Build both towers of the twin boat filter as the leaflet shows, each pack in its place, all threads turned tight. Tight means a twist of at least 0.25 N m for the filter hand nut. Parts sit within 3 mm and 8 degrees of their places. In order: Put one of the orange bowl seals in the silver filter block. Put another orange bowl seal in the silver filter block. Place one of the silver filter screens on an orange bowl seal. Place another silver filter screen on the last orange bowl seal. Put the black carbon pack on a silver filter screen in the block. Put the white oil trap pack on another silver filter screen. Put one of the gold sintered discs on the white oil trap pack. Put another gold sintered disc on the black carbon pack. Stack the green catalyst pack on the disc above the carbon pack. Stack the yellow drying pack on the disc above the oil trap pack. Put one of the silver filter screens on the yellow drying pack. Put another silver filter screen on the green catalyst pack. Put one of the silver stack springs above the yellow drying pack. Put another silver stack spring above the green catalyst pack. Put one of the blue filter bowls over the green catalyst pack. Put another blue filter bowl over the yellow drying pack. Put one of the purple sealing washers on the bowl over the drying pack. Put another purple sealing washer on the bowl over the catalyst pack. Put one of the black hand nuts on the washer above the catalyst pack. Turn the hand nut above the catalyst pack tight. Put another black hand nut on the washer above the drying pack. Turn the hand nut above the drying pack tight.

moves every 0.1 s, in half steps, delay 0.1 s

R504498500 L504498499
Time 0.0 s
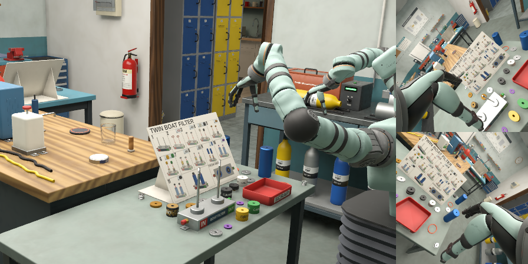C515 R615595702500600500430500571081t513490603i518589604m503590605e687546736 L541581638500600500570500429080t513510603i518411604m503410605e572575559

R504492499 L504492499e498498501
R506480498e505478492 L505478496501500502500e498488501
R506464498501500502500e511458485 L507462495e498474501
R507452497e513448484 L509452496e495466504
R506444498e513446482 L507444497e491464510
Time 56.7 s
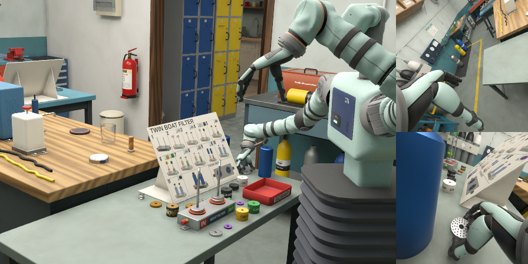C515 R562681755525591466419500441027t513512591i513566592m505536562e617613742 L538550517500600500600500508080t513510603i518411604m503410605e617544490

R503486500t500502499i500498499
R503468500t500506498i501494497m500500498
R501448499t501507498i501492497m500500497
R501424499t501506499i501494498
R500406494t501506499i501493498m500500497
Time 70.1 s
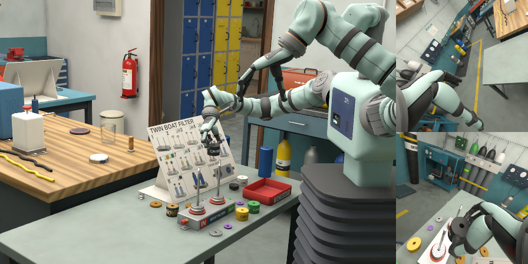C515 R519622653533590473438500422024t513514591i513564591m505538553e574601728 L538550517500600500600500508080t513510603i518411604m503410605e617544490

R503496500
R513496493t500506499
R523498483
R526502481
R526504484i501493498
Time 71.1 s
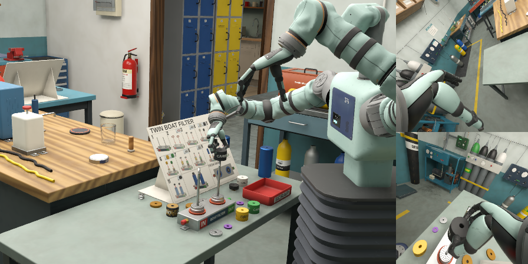C515 R525625649533591473437500422024t514514591i514564591m505538553e575603728 L538550517500600500600500508080t513510603i518411604m503410605e617544490

R503516503
R503530503
R501548501
R501570501i501493498e519544482
R501588501t500508498i501491497e525552476
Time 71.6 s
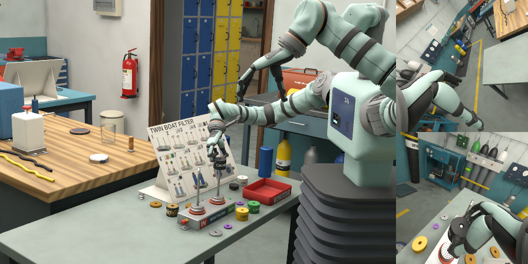C515 R525635649533590473438500422024t513514591i513564592m505538553e578607727 L538550517500600500600500508080t513510603i518411604m503410605e617544490

R503590500t501510498i502490497
R504584501t501512497i502488496
R503566503t501513497i502487496
R501544501t501515496i502486495
R501520501
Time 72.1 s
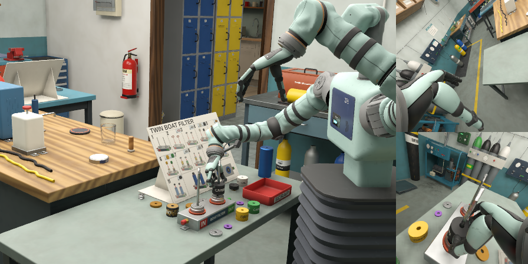C515 R525657649534590473438500422024t513514591i514564591m505538553e583619721 L538550517500600500600500508080t513510603i518411604m503410605e617544490

Rt501513497i502487496
Rt501511498i502489497
Rt501509498i501490497
Rt500505499i500494499
R501496501t500502500i500498500
R501494501t499500500i500501500
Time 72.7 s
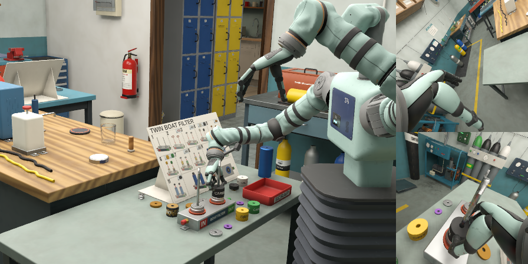C515 R525659649533591474438500422024t514514591i513564591m505538553e584620720 L538550517500600500600500508080t513510603i518411604m503410605e617544490

R501492501t499499500i500501500
R501490501t499498500i500501500
R493476510t500497500i500502500
R481464521t500495501i500506502m500500501
R476466545t500494504i500507504m500499505
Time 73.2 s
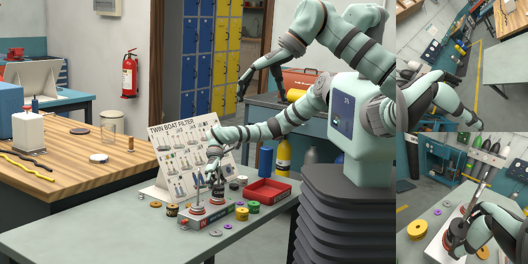C515 R524656650533591473437500422028t513512591i513567592m505538553e583619721 L538550517500600500600500508080t513510603i518411604m503410605e617544490

R480474569i500505503m500500505
R503488586t500497502m500500505
R529502594m500500505e547492543
R545510593
R549514591
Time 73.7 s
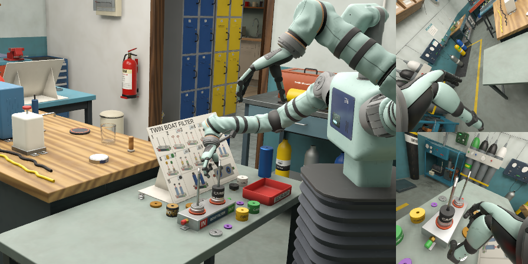C515 R523652668533591473437500422037t513506595i513574595m505537559e587613730 L537550517500600500600500508080t513510603i518411604m503410605e617544490

R552516589m500500501
R552516589m500500501
R552516589
R553516587
R553518587
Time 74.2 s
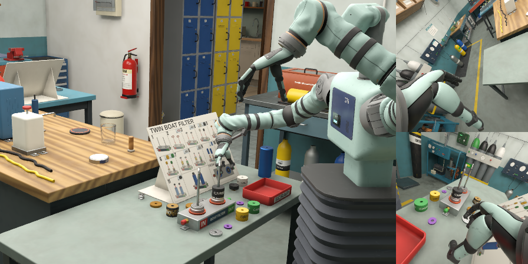C515 R536656693533591473437499422037t513505595i513574595m505537562e605609741 L538550517500600500600500508080t513510603i518411604m503410605e617544490

R553520587
R551522584
R547526577
R533530554
R519530529
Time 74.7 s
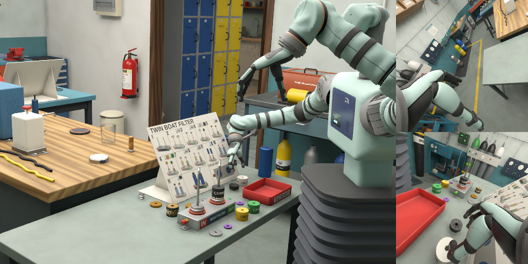C515 R550663717533591473437499422037t513505595i513574595m505537562e618606746 L538549517500600500600500508080t513510603i518411604m503410605e617544490

R508516511
R503502503
hold
hold
R507516496
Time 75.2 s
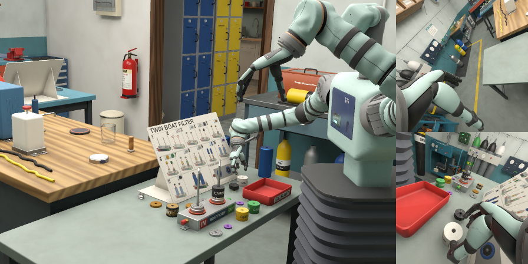C515 R552667721533591473437500422037t513505595i513574595m505537562e619607746 L537550517500600500600500508080t513510603i518411604m503410605e617544490

R511532492
R511530492
R510522493
R507510496
hold
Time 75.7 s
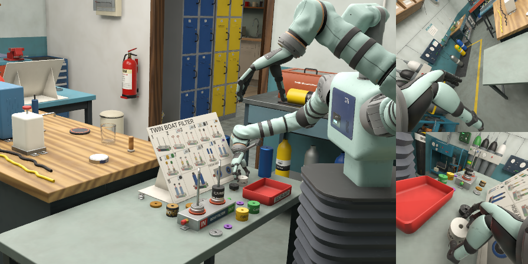C515 R554674719533590473437500422037t513505595i513574595m505537562e620611744 L537550517500600500600500508080t513510603i518411604m503410605e617544490

hold
hold
R500498500t500505496i500494496
R500500500
hold
R503500500t500504499i500497499
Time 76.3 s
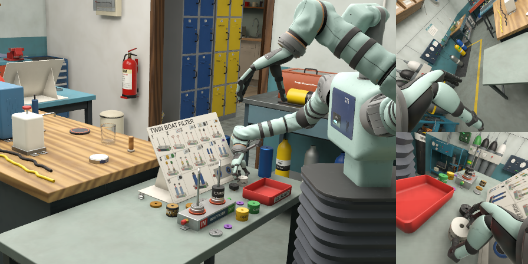C515 R554675719533591473437500422030t513510591i513568592m505537562e619611743 L537550517500600500600500508080t513510603i518411604m503410605e617544490

Rt500505500i500495500
Rt501505500
Ri500501500
R503496500t501505499i501495499m500500499
R500484497t501510497i502488496m500500497
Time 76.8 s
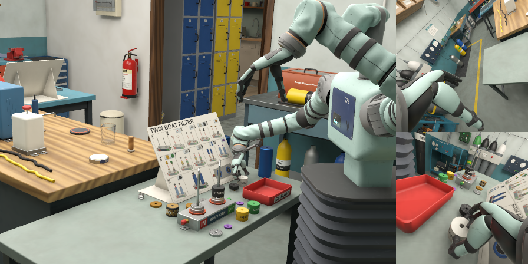C515 R554675719533591473437500422025t513514591i513566592m505537562e620611743 L538550517500600500600500508080t513510603i518411604m503410605e617544490

R495468491t501514496i503483494
R481448480500498500500m500500497
R464432465500496500500t500511498i501489497m500500497
R453428454500494500500t500513497i501488496e459484503
R446424449500494500500t501514496i502486495m500500497
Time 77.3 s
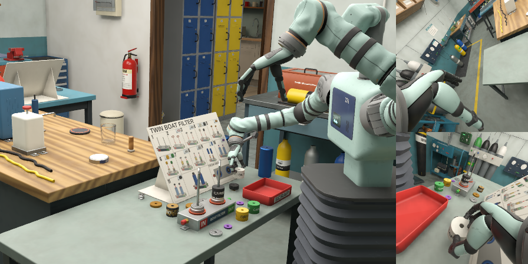C515 R548663714534591475439500421024t513514591i513564591m505537557e617607746 L538550517500600500600500508080t513510603i518411604m503410605e617544490

R443426447500494500500t501513497i502487496
R445428445499494501500t501508498i501492498m500500498
R445428445499494501500t501507498i501493498m500500498
R443430444500494500500
R443432438500494500500m500501498
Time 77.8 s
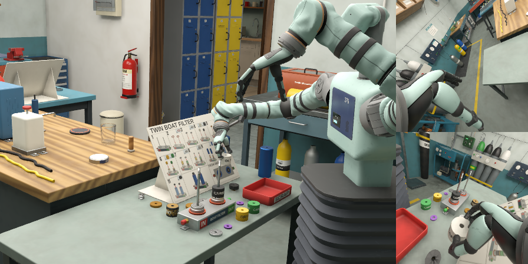C515 R532644699535591477444501417024t513514591i513564591m505537554e601602744 L538550517500600500600500508080t513510603i518411604m503410605e617544490

R445436434499494501500
R448442428499494501500
R451448423499494501500t500508498i501491498
R454456417499494501500t500510498i501489497
R455462413499494501500t501512497i502488496
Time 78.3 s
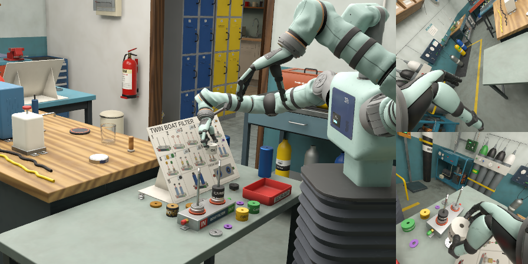C515 R517628679537591479450500414024t513514591i513564591m505538553e580598736 L537550517500600500600500508080t513510603i518411604m503410605e617544490

R459470409499494501500t501513497i502486496
R464476405499494501500t501515496i502485495
R469484402501494501500t501516496
R471490400501494501500
R472494399499494501500
